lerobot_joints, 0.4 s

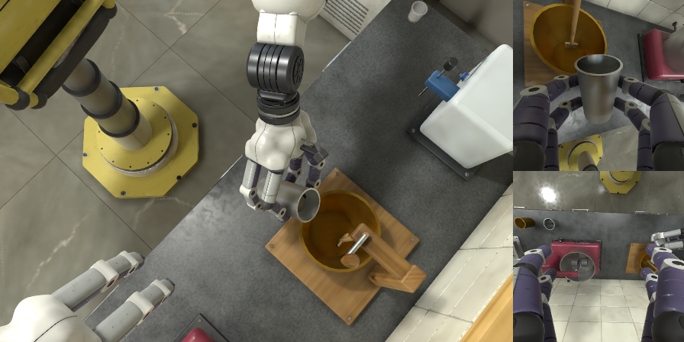R joints 152 32 -130 75 -43 105 128, 653 -400 1398, 0 0 -100, 13 99 0, 202, tips 29 -117 235, 29 116 235, -29 116 235, -29 -116 235. L joints 123 23 -120 104 -82 36 -20, 768 -27 1036, 40 -44 -81, -26 -90 36, 61, tips 30 43 234, 29 -44 234, -29 -47 234, -29 46 234. Torso joints 591. Camera 783 -186 1995, -11 18 -98, 85 53 0
{"right_j1.pos": 151.9, "right_j2.pos": 32.4, "right_j3.pos": -129.8, "right_j4.pos": 75.0, "right_j5.pos": -43.5, "right_j6.pos": 104.5, "right_j7.pos": 127.8, "right_grip.pos": 100, "right_thumb_x.pos": 29.5, "right_thumb_y.pos": -116.6, "right_thumb_z.pos": 234.7, "right_index_x.pos": 29.5, "right_index_y.pos": 116.4, "right_index_z.pos": 234.7, "right_middle_x.pos": -29.5, "right_middle_y.pos": 116.4, "right_middle_z.pos": 234.7, "right_ring_x.pos": -29.5, "right_ring_y.pos": -116.4, "right_ring_z.pos": 234.7, "left_j1.pos": 123.2, "left_j2.pos": 22.5, "left_j3.pos": -120.3, "left_j4.pos": 103.7, "left_j5.pos": -82.1, "left_j6.pos": 36.2, "left_j7.pos": -19.8, "left_grip.pos": 30, "left_thumb_x.pos": 29.5, "left_thumb_y.pos": 43.0, "left_thumb_z.pos": 233.8, "left_index_x.pos": 29.5, "left_index_y.pos": -43.9, "left_index_z.pos": 234.0, "left_middle_x.pos": -29.5, "left_middle_y.pos": -46.7, "left_middle_z.pos": 234.1, "left_ring_x.pos": -29.5, "left_ring_y.pos": 45.9, "left_ring_z.pos": 233.9, "t1.pos": 591.4}

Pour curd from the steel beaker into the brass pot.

{"right_j1.pos": 151.8, "right_j2.pos": 32.5, "right_j3.pos": -129.8, "right_j4.pos": 75.2, "right_j5.pos": -43.4, "right_j6.pos": 104.4, "right_j7.pos": 127.9, "right_grip.pos": 100, "right_thumb_x.pos": 29.5, "right_thumb_y.pos": -116.6, "right_thumb_z.pos": 234.7, "right_index_x.pos": 29.5, "right_index_y.pos": 116.3, "right_index_z.pos": 234.7, "right_middle_x.pos": -29.5, "right_middle_y.pos": 116.3, "right_middle_z.pos": 234.7, "right_ring_x.pos": -29.5, "right_ring_y.pos": -116.3, "right_ring_z.pos": 234.7, "left_j1.pos": 117.3, "left_j2.pos": 23.5, "left_j3.pos": -114.6, "left_j4.pos": 94.5, "left_j5.pos": -67.4, "left_j6.pos": 44.2, "left_j7.pos": -34.4, "left_grip.pos": 23, "left_thumb_x.pos": 29.5, "left_thumb_y.pos": 19.3, "left_thumb_z.pos": 226.7, "left_index_x.pos": 29.5, "left_index_y.pos": -10.0, "left_index_z.pos": 223.4, "left_middle_x.pos": -29.5, "left_middle_y.pos": -10.9, "left_middle_z.pos": 223.4, "left_ring_x.pos": -29.5, "left_ring_y.pos": 10.6, "left_ring_z.pos": 223.5, "t1.pos": 593.3}
